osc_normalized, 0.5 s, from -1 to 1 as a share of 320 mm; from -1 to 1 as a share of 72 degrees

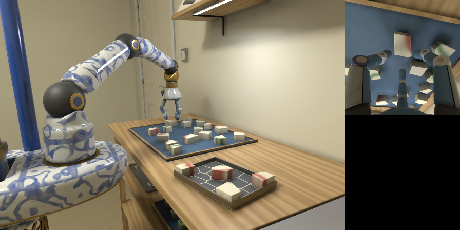R 557 353 60, 0 -1 -100, 94 -34 0, 51, tips 0 -34 146, 29 16 147, -29 17 147. Base. Camera 61 -760 310, 40 90 -19, 91 -41 -4

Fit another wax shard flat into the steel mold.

[0.013, 0.052, -0.005, 0.003, -0.005, 0.024, 0.29, 0.000, 0.000, 0.000, 0.000, 0.000, 0.000, 0.000, 0.000, 0.000, 0.000, 0.000, 0.000]
